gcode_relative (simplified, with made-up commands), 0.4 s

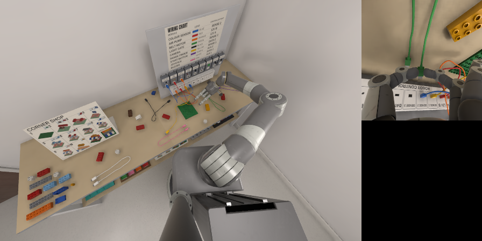R 731 -118 51, 25 37 -90, -75 66 6, 9, tips 0 -19 158, 30 122 160, 0 14 160, -30 123 158. Base. Head -4 62. Camera 4 152 923, 47 -3 -88, -7 -100 0

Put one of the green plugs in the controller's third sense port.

G91 G1 X4.4 Y2.8 Z27.2 A0.0 B0.0 C-0.5 S0.0
